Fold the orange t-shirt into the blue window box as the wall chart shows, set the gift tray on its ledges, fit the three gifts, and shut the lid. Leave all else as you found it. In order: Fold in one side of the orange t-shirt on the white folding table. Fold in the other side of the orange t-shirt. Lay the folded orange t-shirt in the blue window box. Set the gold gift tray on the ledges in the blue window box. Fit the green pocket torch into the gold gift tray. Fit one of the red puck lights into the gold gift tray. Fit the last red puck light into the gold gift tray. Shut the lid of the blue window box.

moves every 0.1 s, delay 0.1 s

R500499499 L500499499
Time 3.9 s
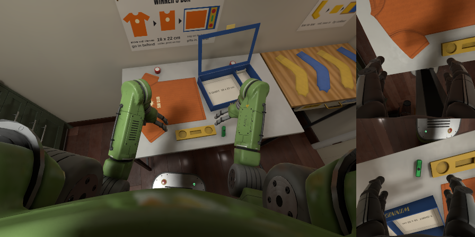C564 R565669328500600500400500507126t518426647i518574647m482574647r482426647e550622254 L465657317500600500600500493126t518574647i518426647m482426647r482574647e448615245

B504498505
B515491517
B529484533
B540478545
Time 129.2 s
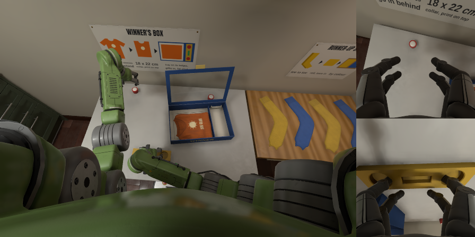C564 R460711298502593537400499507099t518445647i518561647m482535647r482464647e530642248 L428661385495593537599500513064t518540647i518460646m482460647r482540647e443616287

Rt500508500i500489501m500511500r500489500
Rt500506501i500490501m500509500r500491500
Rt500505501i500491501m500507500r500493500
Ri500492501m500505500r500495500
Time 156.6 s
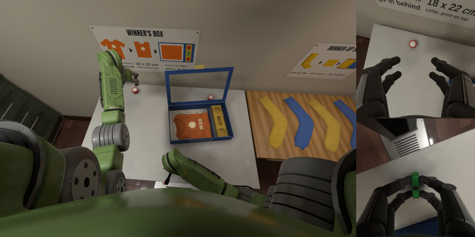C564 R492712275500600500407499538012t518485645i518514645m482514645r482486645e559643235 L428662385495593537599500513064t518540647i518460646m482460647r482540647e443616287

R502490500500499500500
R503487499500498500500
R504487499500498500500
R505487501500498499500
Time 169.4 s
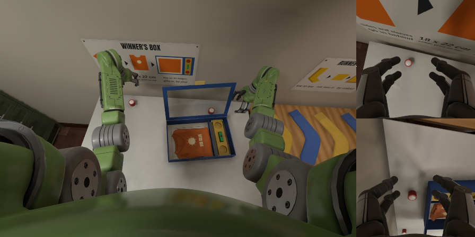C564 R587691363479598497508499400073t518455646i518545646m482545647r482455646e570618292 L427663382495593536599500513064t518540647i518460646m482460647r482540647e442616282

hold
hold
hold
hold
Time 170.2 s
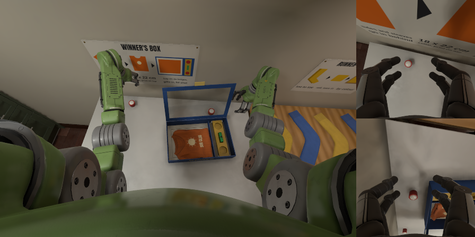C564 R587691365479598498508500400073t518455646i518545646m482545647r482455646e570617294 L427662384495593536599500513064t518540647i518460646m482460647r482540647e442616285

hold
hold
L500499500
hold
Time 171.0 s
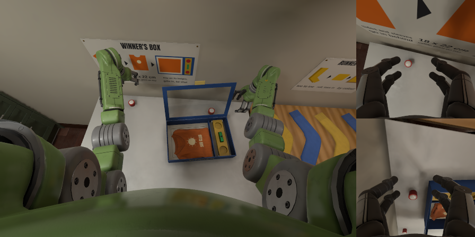C564 R587687365479598498508500400073t518455646i518545646m482545647r482455646e570617295 L427659384495593537599500513064t518540647i518460646m482460647r482540647e443615286

R500498498e501509502 Le499508504
Re501510502 Le499508505
Re501509502 Le499507504
Re501507502 Le499506504
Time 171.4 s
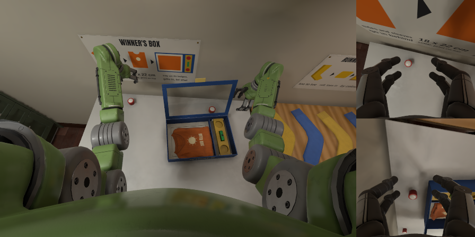C564 R587683365479598498508500400073t518455646i518545646m482545647r482455646e570618295 L427655384495593537599500513064t518540647i518460646m482460647r482540647e442614287

Re501505503 Le499505504
Re501504503 Le499504503
Re501503503 Le499503503
Re501502503 Le499502503
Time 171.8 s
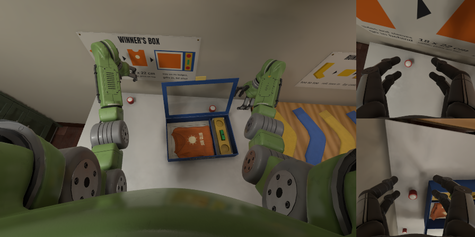C564 R587680365479598498508500400073t518455646i518545646m482545647r482455646e570617295 L427652384495593537599500513064t518540647i518460646m482460647r482540647e442614287

Re501502503 Le499501503
Re501502502 Le499501503
Re501501502 Le499501503
Re501500502 Le499501502
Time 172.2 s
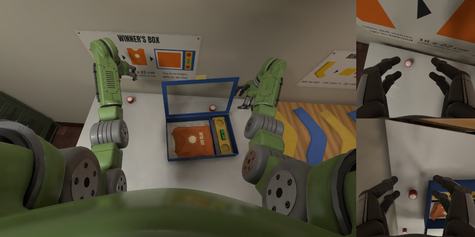C564 R587679365479598498508500400073t518455646i518545646m482545647r482455646e570617295 L427650384495593537599500513064t518540647i518460646m482460647r482540647e442613288

Re501500502 Le499501502
Re500504502 L500499498
hold
hold
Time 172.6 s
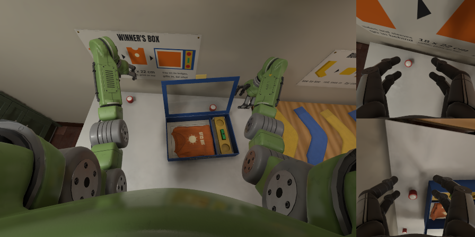C564 R587677365479598498508500400073t518455646i518545646m482545647r482455646e570617295 L427649384495593537599500513064t518540647i518460646m482460647r482540647e442613288

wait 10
L499499499
hold
hold
hold
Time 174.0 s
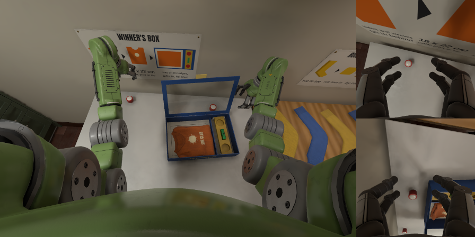C564 R587677365479598498508500400073t518455646i518545646m482545647r482455646e570617295 L427649384495593537599500513064t518540647i518460646m482460647r482540647e442613288

L500500499
Re500501502 L500503499e500503502
R500498499e500504502 L500506499e500506502
Re500506502 L500508499e500509502
Re501507502 L500509499e500511502
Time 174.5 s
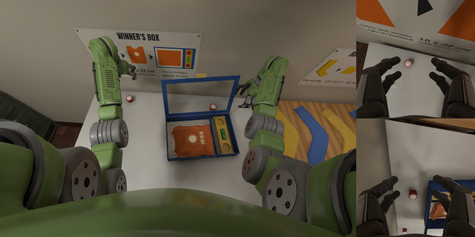C564 R587675365479598498508500400073t518455646i518545646m482545647r482455646e570617295 L427649384495593537599500513064t518540647i518460646m482460647r482540647e442613288

Re501509503 L499512499e499513502
Re501510503 L499515499e499515502
Re501509503 L500517498e500516501
Re501507503 L500517498e500515501
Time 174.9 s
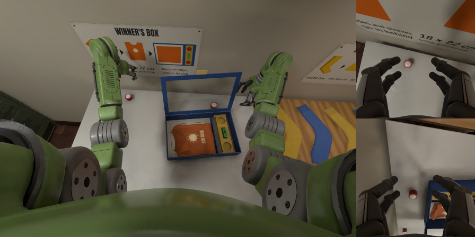C564 R587669365479598498508500400073t518455646i518545646m482545647r482455646e570616295 L427650384495593537599500513064t518540647i518460646m482460647r482540647e442614288

Re501506503 L500515499e500513501
R499499498e501505503 L500511499e499511502
Re501504503 L500508499e499508502
Re501503503 L499506499e499506502
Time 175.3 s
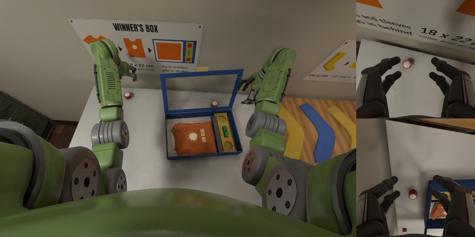C564 R587665365479598498508500400073t518455646i518545646m482545647r482455646e570615295 L427652384495593537599500513064t518540647i518460646m482460647r482540647e442615288

Re501502503 L499505499e499505502
Re501501502 L500504499e500504502
Re501501502 L500502499e500503502
Re501501502 L500502499e500503501
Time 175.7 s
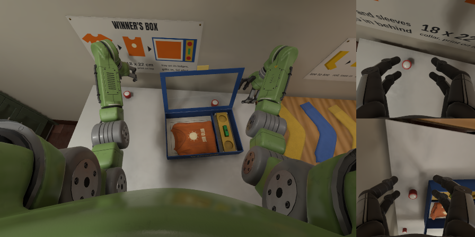C564 R587664365479598498508500400073t518455646i518545646m482545647r482455646e570614295 L427652384495593537599500513064t518540647i518460646m482460647r482540647e442615288

Re501501502 L500502498e500502501
R500499499 Le500504502
L500504499
hold
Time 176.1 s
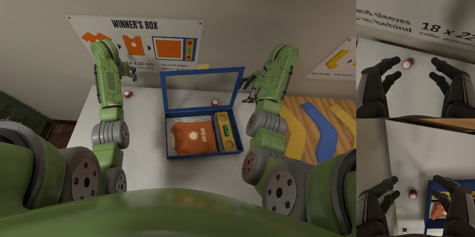C564 R587662365479598498508500400073t518455646i518545646m482545647r482455646e570614296 L427652384495593537599500513064t518540647i518460646m482460647r482540647e442616288

hold
hold
hold
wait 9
R499498499500500503500
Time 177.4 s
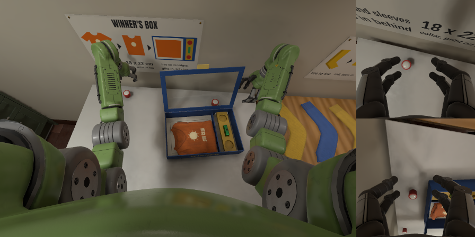C564 R587662365479598498508500400073t518455646i518545646m482545647r482455646e570614296 L427653384495593537599500513064t518540647i518460646m482460647r482540647e442616288

R498497500499500506500
R498497501499500507500
R498496501499500508500
R497496500499500510500
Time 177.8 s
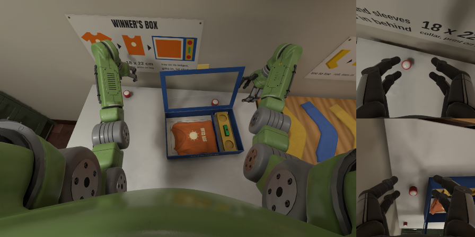C564 R586661366469595496508499400073t518455646i518545646m482545647r482455646e573611298 L427653384495593537599500513064t518540647i518460646m482460647r482540647e442616288

R497496500499500511500
R496496501498500511500
R496495501498501511500t500499500i500501500m500501500r500499500
R497495501499501511500
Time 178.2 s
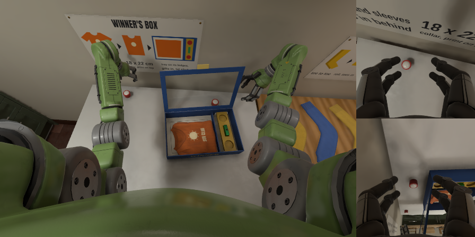C564 R584660366454588494508498400073t518455646i518545646m482545647r482455646e578606301 L427653384495593537599500513064t518540647i518460646m482460647r482540647e442616288

R497496500499500510500
R497497500499500510500
R497497500499500509500m500501500r500499500
R497496500499500508500
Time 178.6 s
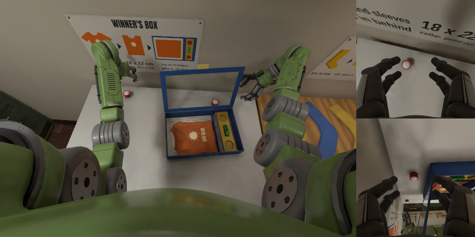C564 R583658367441580492509497400074t518455646i518545646m482545647r482455646e582601304 L427653384495593537599500513064t518540647i518460646m482460647r482540647e442616288

R497497500499500506500
hold
R499498498500500501500
R499498498
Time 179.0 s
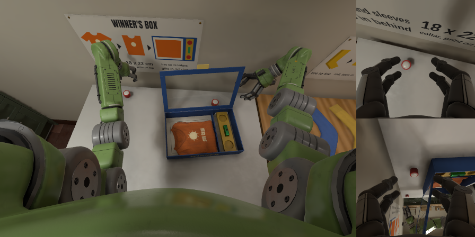C564 R582658368436576491509496400074t518455646i518545646m482546647r482454646e584598306 L427653384495593537599500513064t518540647i518460646m482460647r482540647e442616288

hold
hold
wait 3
R498498497
hold
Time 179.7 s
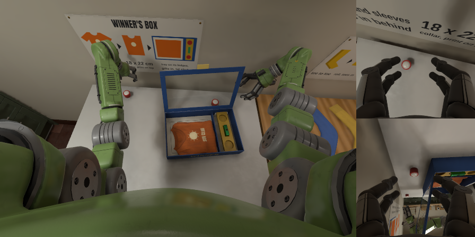C564 R582658368436576491509496400074t518455646i518545646m482546647r482454646e584598306 L427653384495593537599500513064t518540647i518460646m482460647r482540647e442616288

hold
hold
R499501498 L500501499
R499507498e500508501 L500507499e500507502
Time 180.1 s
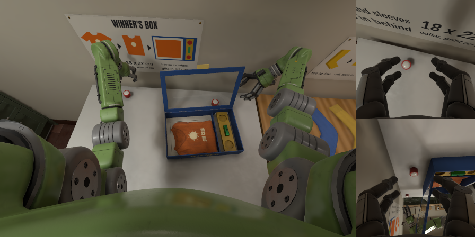C564 R582658367436576491509496400074t518455646i518545646m482546647r482454646e584599306 L427653384495593537599500513064t518540647i518460646m482460647r482540647e442616288

R499515498e500517500 L499515499e500516502
R499522498e500521501 L499522499e500522502
R500525499e501520502 L499526499e500524501
R499524499e501521501 L500526499e500524501
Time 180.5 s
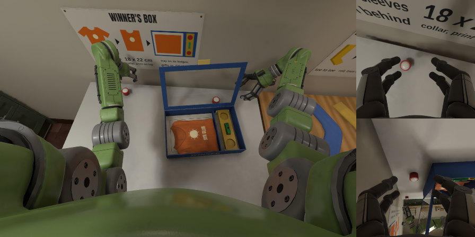C564 R582659367436576491509496400074t518455646i518545646m482546647r482454646e584599306 L427654384495593537599500513064t518540647i518460646m482460647r482540647e442616288

R499521499e500521501 L500522499e500522501
R499522498e500521500 L499521499e500522502
R499520498e500521500 L499520499e500521502
R499513498e500520499 L499514499e500518503
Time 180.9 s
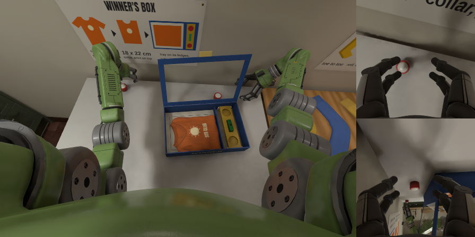C564 R582659368436576492509496400074t518455646i518545646m482546647r482454646e584599306 L427654384495593537599500513064t518540647i518460646m482460647r482540647e442616288

R499505498 L500506499e500510503
hold
hold
hold
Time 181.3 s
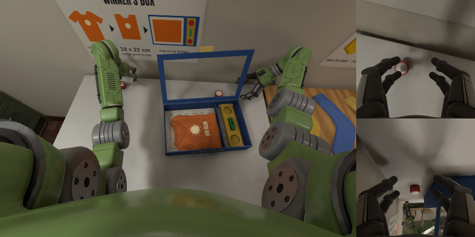C564 R582658368436576491509496400074t518455646i518545646m482546647r482454646e584599306 L427652384495593537599500513064t518540647i518460646m482460647r482540647e442616288

hold
R496500500
R492501502501501500500
R488500503
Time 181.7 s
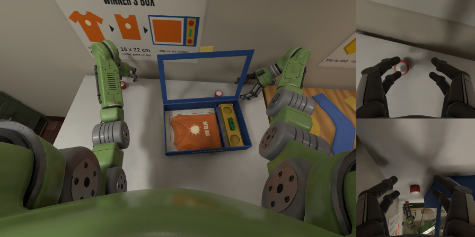C564 R580658368436576492508497400074t518455646i518545646m482546647r482454646e583600306 L427653384495593537599500513064t518540647i518460646m482460647r482540647e442616288

R485500503
R483500503
R481501502
R479501501
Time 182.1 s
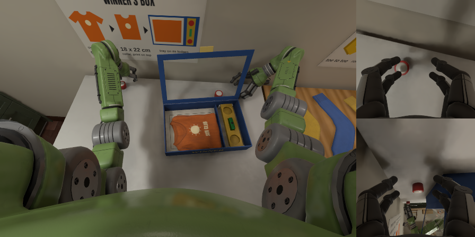C564 R573659370436577492508497400074t518455646i518545646m482546647r482454646e579603306 L427653384495593537599500513064t518540647i518460646m482460647r482540647e442616288

R479501500
R479501499500500500500
R479501498
R480501497
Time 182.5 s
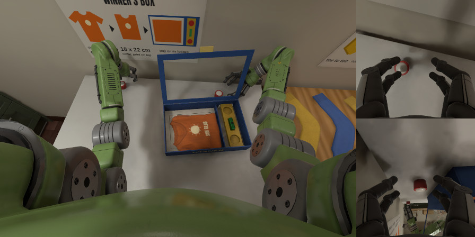C564 R563660371436577493508497400074t518455646i518545646m482546647r482454646e574609304 L427653384495593537599500513064t518540647i518460646m482460647r482540647e442616288

R481501497
R482501497
R483500498
R484500498
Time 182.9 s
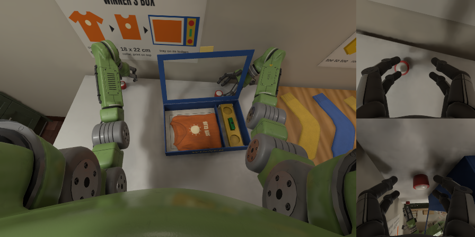C564 R556660370436577493508497400074t518455646i518545646m482546647r482454646e570613302 L427653384495593537599500513064t518540647i518460646m482460647r482540647e442616288

R485500497
R488500497
R490499498
R492499498
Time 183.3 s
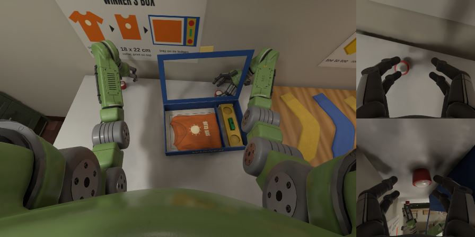C564 R550661369436577492508497400074t518455646i518545646m482546647r482454646e567615301 L427653384495593537599500513064t518540647i518460646m482460647r482540647e442616288

R494499499
R497499499
hold
hold
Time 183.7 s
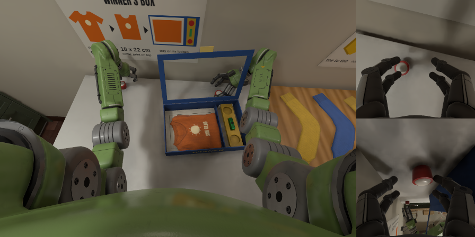C564 R549660369436577493508497400074t518455646i518545646m482546647r482454646e566615300 L427653384495593537599500513064t518540647i518460646m482460647r482540647e442616288

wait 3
R501500499
hold
R500499499
hold
hold
Rt500502500i500497500m500497500r500503500
Rt500506500i500491500m500491500r500509500
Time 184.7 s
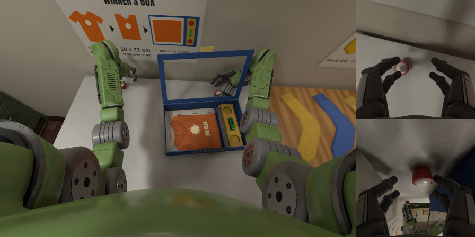C564 R549661370436577493508497400074t518455646i518545646m482546647r482454646e566615300 L427653384495593537599500513064t518540647i518460646m482460647r482540647e442616288

Rt500501500i500499500m500499500r500501500
R500499498t500505500i500493500m500494500r500506500
Rt500502500i500499500m500499500r500501500
Rt500504500i500494500m500494500r500506500
